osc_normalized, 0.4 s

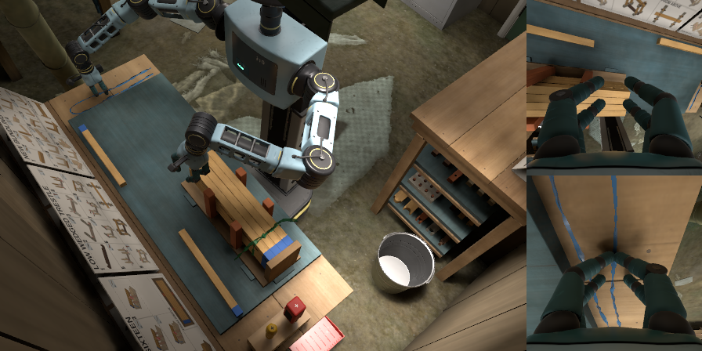R 415 -570 16, -10 2 -100, -19 -98 0, 0, tips 19 -6 130, 19 7 130, -19 21 131, -19 -21 131. L 495 112 314, 14 -20 -97, 3 -98 21, 26, tips 19 21 131, 19 -21 131, -19 -21 131, -19 21 131. Base. Camera 839 675 1414, -38 -32 -87, -70 71 5

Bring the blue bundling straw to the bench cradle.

[-0.376, 0.053, -0.001, -0.004, 0.010, 0.031, 1.00, -0.012, -0.014, -0.001, 0.000, -0.017, -0.004, 0.000, 0.000, 0.000, 0.000, 0.000, 0.000, -0.002, -0.002, 0.001, 0.000, 0.000, 0.000, 0.54, 0.000, 0.000, 0.000, 0.000, 0.000, 0.000, 0.000, 0.000, 0.000, 0.000, 0.000, 0.000, 0.000, 0.000, 0.000]
